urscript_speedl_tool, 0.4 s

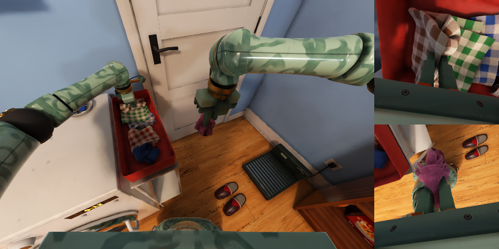R 71 320 263, -10 99 -3, 95 10 29, 10. L -283 448 489, -10 97 23, 40 25 -88, 8. Base. Head 0 52. Camera 1296, 0 79 62, 100 0 0

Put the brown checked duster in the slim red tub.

speedl(in_tool([0.000, 0.000, 0.000, 0.00, 0.00, 0.00]), a=5) # right
rq_move(241) # right
speedl(in_tool([0.000, 0.047, -0.025, -0.20, -0.01, 0.00]), a=5) # left
rq_move(234) # left
set_base([0.000, 0.000, 0.000])
set_head([0.00, 0.00])
